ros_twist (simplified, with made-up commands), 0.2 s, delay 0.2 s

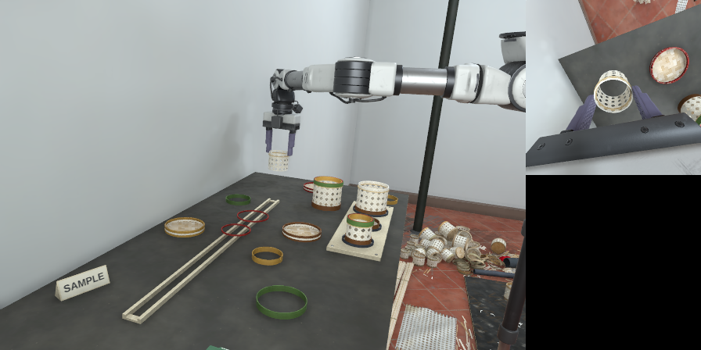R 852 -181 108, 1 0 -100, -100 9 -1, 65. Base. Camera 434 1045 357, 35 -90 -25, -93 -37 5

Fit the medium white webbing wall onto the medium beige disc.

twist: {linear: {x: -0.171, y: 0.148, z: 0.058}, angular: {x: 0.00, y: 0.00, z: 0.00}}
gripper: {position: 0.061}
cmd_vel: {linear: {x: 0.000, y: 0.000}, angular: {z: 0.00}}
